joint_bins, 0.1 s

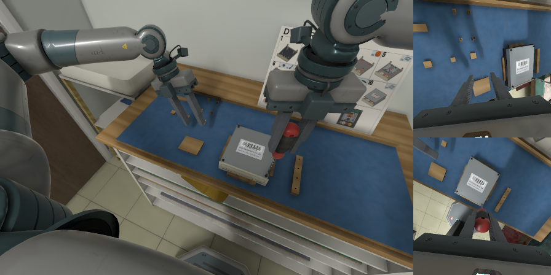R joints 105 20 -79 124 -70 96 -92, 410 -28 194, 0 -2 -100, 32 -95 2, 32. L joints 93 63 -91 120 -75 71 53, 506 238 79, -1 -40 -92, -2 -92 40, 50. Torso joints 589. Camera 125 31 509, 59 25 -77, 39 -92 0

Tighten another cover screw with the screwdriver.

127 128 129 128 128 129 128 45 128 128 128 128 128 128 128 100 128
